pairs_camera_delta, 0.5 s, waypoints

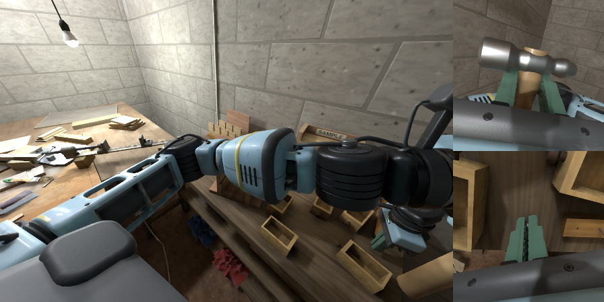R 442 275 441, 1 83 56, 50 -49 71, 3. L 346 27 113, 91 -1 -40, -34 53 -78, 25. Base. Head 31 34. Camera 1330, 0 -82 -57

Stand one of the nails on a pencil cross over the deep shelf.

R: position x=-10 y=+9 z=+13 rotation rx=+0.1 ry=+0.0 rz=+0.0 grip=-3 | L: position x=+0 y=-1 z=-1 rotation rx=-0.3 ry=-0.5 rz=-0.1 grip=-25 | head pan=-0.1 tilt=+0.0
